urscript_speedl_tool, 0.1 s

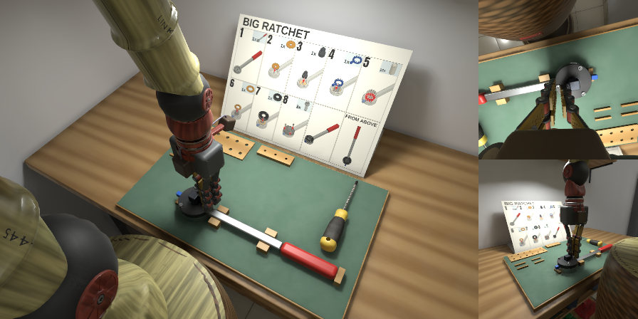R -102 588 408, 0 100 0, -76 0 65, 8. Camera 654, -4 75 66, 100 6 0

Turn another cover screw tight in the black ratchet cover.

speedl(in_tool([0.000, 0.000, 0.000, 0.01, 0.01, 0.17]), a=5)
rq_move(255)
